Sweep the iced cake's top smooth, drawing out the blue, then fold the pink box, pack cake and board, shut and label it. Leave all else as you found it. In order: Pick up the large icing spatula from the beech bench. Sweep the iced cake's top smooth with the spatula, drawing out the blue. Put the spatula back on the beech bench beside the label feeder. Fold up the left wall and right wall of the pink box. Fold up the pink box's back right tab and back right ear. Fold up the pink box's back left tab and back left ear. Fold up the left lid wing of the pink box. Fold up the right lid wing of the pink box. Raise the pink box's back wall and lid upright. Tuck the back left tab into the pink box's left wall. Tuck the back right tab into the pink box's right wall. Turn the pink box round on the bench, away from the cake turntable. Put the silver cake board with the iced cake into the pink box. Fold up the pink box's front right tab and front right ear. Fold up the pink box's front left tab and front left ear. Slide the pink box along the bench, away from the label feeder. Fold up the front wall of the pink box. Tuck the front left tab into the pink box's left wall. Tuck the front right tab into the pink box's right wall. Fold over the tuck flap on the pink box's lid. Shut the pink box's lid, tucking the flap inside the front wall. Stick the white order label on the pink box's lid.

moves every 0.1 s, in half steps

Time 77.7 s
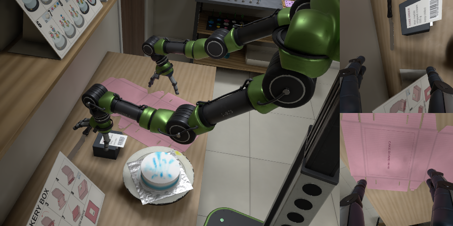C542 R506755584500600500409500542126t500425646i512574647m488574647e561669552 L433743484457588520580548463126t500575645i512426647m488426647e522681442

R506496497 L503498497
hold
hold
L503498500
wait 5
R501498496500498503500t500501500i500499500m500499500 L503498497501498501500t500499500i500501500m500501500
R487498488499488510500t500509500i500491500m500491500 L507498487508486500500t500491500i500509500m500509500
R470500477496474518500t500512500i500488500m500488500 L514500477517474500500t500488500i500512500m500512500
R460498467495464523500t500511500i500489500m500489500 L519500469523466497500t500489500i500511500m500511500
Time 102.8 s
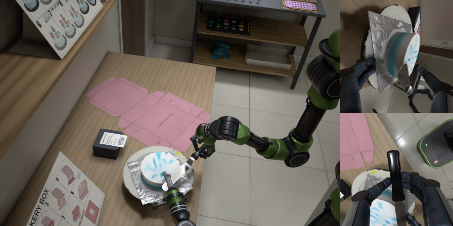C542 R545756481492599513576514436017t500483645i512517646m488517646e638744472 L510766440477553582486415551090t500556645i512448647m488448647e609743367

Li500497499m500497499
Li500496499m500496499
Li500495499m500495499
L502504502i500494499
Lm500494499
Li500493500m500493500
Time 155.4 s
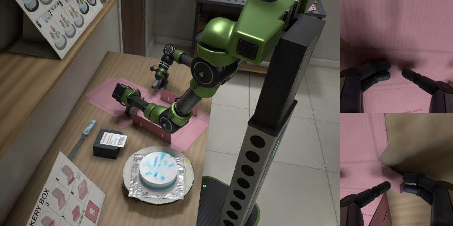C542 R499796629488598484556520580023t500481629i512521632m488521632e580737595 L470801588511598516556481581020t500519629i512482631m488482631e516736506

R483460473i500493497m500493497
R479466468i500493498m500493498
R475482462i500494499m500494499 Li500493505
R471496457
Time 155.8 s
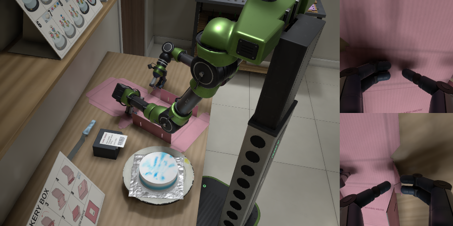C542 R496790625488598484556520580016t500481629i512514628m488514628e579737594 L470801588511598516556481580020t500519629i512482631m488482631e516736506

R469506453i500499501
R468512449m500502502
R469518453i500505504m500505504
R473518460i500507505m500507505
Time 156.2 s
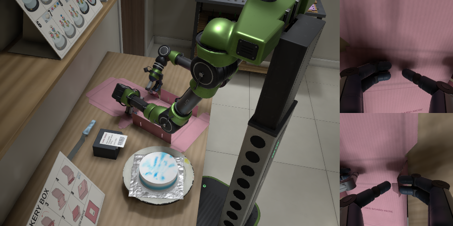C542 R491791617488598483556520580016t500481629i512514629m488514629e578737591 L470801588511598516556480581019t500519629i512483631m488483631e516736506

R486490481i500506504m500505503
R501456502i500505502m500503501
R516430523i500503501
R525424534i500500499
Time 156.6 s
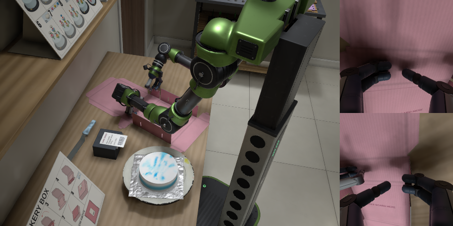C542 R491784617488598483556520580020t500481629i512519632m488518631e578737591 L470801588511598516556480581020t500519629i512483631m488483631e516736506

R521442529
Li500491504
hold
Lm500490505
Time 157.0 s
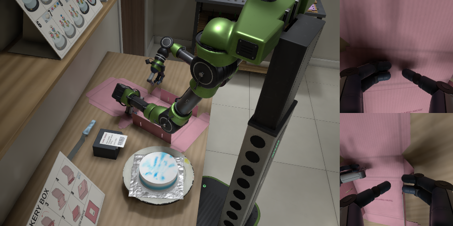C542 R493779620488598483556521580020t500481629i512518631m488518631e578737592 L470801588511598516556480580020t500519629i512482631m488482631e516736506

hold
R500500500
R485500479 L501504494m500490506
R458502446 L497478492m500491506
R440520420 L483454473
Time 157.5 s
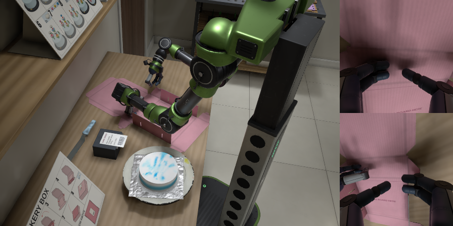C542 R490779616488598483556521580020t500481629i512518631m488518631e578737592 L469799588511598516556480580025t500519629i512476634m488477635e516736506

R436548415 L459436441
R452582431 L440438410498500501500i500505497m500503497
R474610457 L431458394492502506500i500507496m500507495
R492614481 L429484391485502511500m500508495
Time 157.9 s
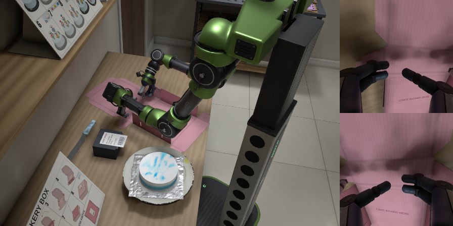C542 R482793605489598483556520580020t500481629i512518631m488518631e574736588 L459791573510598515557482581023t500519629i512479632m488478633e515737501

R499596496 L426502391482500513500i500504498
R503564500 L435524406479500512500
R503534500 L455550434483500510500
L476562463487500507500
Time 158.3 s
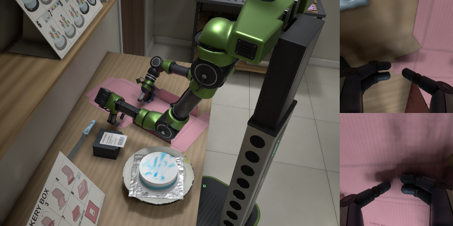C542 R481801606488598484556520580018t500481629i512516629m488516629e573736589 L450795559503600505557494582020t500519629i512482630m488482631e513736499

Rm500503502 L490562483
Ri500503503 L496544498
Rm500504503 L503526508
Ri500504504 L507510513501500502500
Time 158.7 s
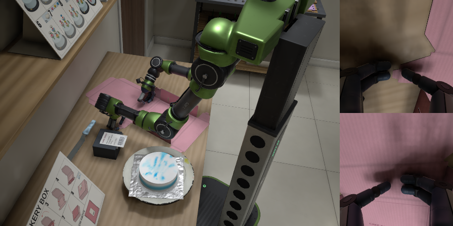C542 R481802606488598485557519580018t500481629i512516629m488516628e573736589 L449802558502600503557496582019t500518628i512482630m488482631e511736499

Rm500505504 L509506513
Ri500505504 L511506512t500502502
Ri500505505m500505505 L510506510t500503503
Rm500506505 L509504509498500501500
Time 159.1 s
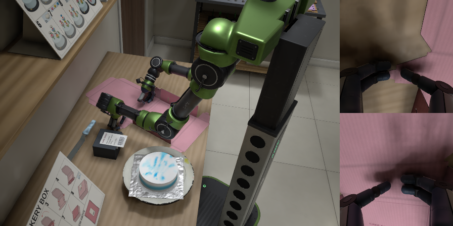C542 R481801606489598485557519580018t500481629i512516629m488516629e573736589 L450802560502600504557496582018t500516628i512482630m488481631e512736499

Ri500505505 L507504507495500504500t500505504
Ri500506505m500506505 L507504507491500504500
Ri500506506m500506506 L506504505486500508500t500506504m500503499
Rm500507506 L506502505483500510500t500507504
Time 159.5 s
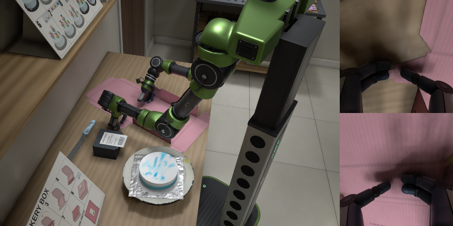C542 R481801606488598485557519580018t500481629i512517629m488516629e573736589 L450802560498600498558502582018t500516628i512482630m488479632e513736500

L506502505482500513500m500504498
Ri500507506 L506502505482500513500t500508505m500505498
Rm500508506 L506502505482500513500t500508505
L502502499485500511500t500509505m500506498
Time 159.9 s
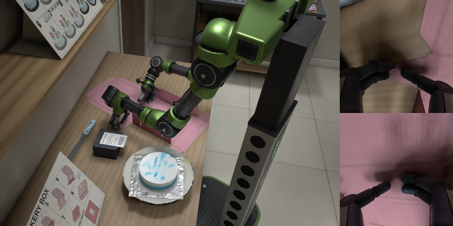C542 R481801606488598485557519580019t500481629i512517630m488517630e573736589 L450801560491599489557514581019t500517629i512482630m488480632e514736502

L495504489
Ri500508506m500508506 L491506484500500497500t500509504m500506497
Rm500509506 L491510484512500489500m500499500
L493514487521500485500
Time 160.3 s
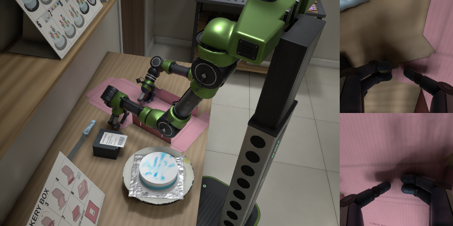C542 R481801606488598484557520580018t500481629i512516630m488516630e573736589 L449800559493599491557511581023t500523631i512482630m488485629e514736501

Ri500509506m500510506 L496516491526500481500t500503503
L499516496523500484500t500501502m500498501
Ri500510506m500511506 L504514502513500488500t500500502
L509514509t500499501
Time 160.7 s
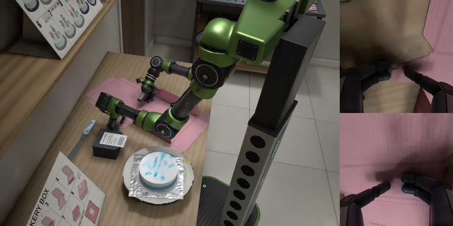C542 R481801605488598484557520580019t500481629i512517630m488517630e573736589 L449801558502600504558496581024t500523631i512482630m488482631e512736499

L511512512t500498501
Ri500510506m500511506 L511510512498500501500t500499501
L510508510495500504500t500500502
L507508507494500505500
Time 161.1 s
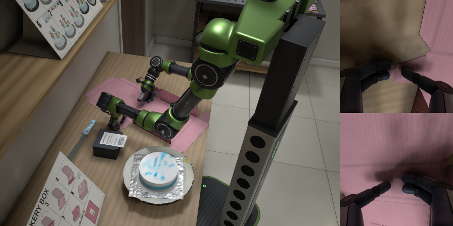C542 R481801605488598485557519580020t500481629i512518630m488518630e573736589 L450801560501600503558497582019t500517629i512482630m488480631e512736500

hold
Lt500504503m500503499
Lm500504499
Lt500505503
Rm500511506 Lt500506503m500505498
hold
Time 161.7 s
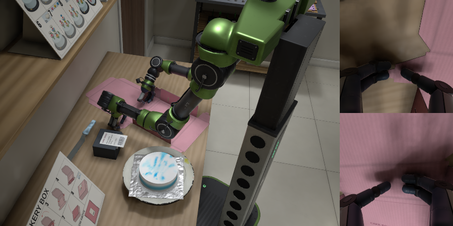C542 R481801605488598485557519580020t500481629i512518630m488518630e573736589 L450801560500600502558499582019t500517629i512482630m488479632e512736500

L505508504492500503500m500506498
L506506505487500507500t500507503m500506498
L507506507483500510500m500506497
Ri500509506 L509504509482500513500t500507503m500507497
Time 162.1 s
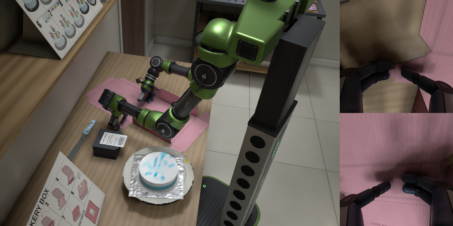C542 R481801605488598485557519580020t500481629i512518631m488518630e573736589 L450801560497600496558505582019t500517629i512482630m488480631e513736501

L510504510481500514500
L511504512482500513500t500508504
L513504515485500511500m500508497
Rm500510506 L515504517490500507500t500508504m500509496
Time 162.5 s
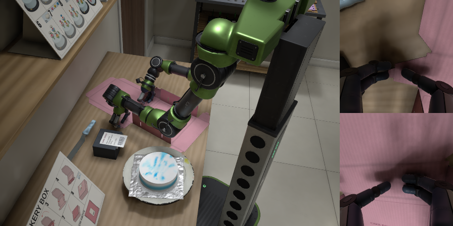C542 R481801605488598485557519580020t500481629i512518631m488518631e573736589 L450801560490599487557517580021t500518629i512482630m488479632e515736502

L516506518496500501500
L516508518504500495500m500512494
Ri500508506 L516512518513498491500t500507503m500514494
L515514517519498486500t500503501m500509496
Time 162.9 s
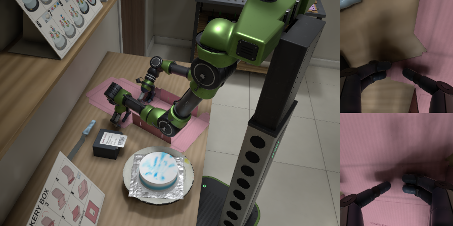C542 R481801605488598485557519580021t500481629i512519631m488519631e573736589 L451800562490599487557516581026t500521630i512482630m488473633e515736503

L515514517523500484500t500497498i500502499m500509496
Rm500509506 L513514515521500485500t500495497m500511496
L512512513516500488500t500495498i500503499
Ri500507505 L510508510
